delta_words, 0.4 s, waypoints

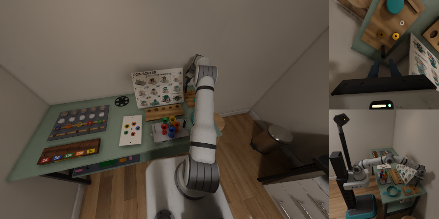R 210 614 826, -17 98 12, -60 0 -80, 28. Base. Camera 748, 0 77 63, 100 0 0

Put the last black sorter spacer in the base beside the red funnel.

R right 1 down 52 away 3 tipaway 0 B500500500
